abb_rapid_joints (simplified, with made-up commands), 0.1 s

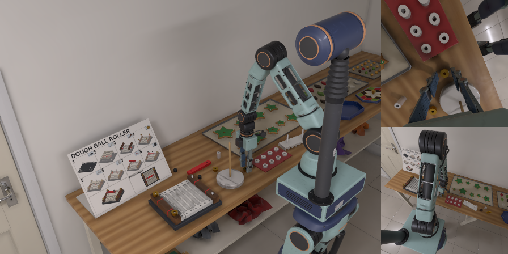R joints -9 35 -8 128 15 17 -88, 403 11 34, 1 0 -100, -97 24 -1, 40. Torso joints 448. Base. Camera -659 1147 1210, 68 -52 -52, -64 -77 -6
MoveAbsJ [-8.5,35.3,-7.7,127.7,15.2,17.5,-88.1], v10, fine, tool0;
g_MoveTo 39.8;
Set_torso [448.3];
Set_base [0.0,0.0,0.0];

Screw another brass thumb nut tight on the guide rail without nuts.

MoveAbsJ [-7.7,36.9,-6.8,127.5,15.4,15.9,-88.5], v80, fine, tool0;
Set_base [0.0,0.1,0.0];
